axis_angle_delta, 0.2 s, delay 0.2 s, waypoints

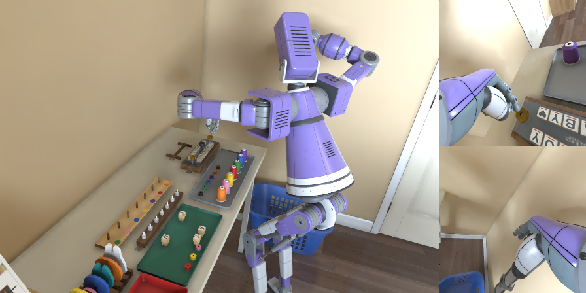R 452 -355 391, 0 0 -100, 100 0 0, 96, tips 15 -12 123, 21 106 124, 4 106 125, -13 107 122. L 521 94 88, 0 0 -100, 12 99 0, 0, tips 9 -54 118, 21 -42 120, 11 -58 126, -10 -43 56. Base. Camera -760 1062 893, 68 -55 -48, -59 -80 8

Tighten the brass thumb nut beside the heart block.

right position: 0.0 0.0 0.0; rotation: -0.05 0.77 -0.64 0.1
left position: 0.0 0.0 0.8; rotation: -0.88 0.38 -0.27 0.8; thumb: 0.9 -1.4 -0.7; index: -0.1 0.2 -0.1; middle: -0.6 2.0 -1.0; ring: 0.0 0.0 0.0
base: 0.0 0.0 -0.1
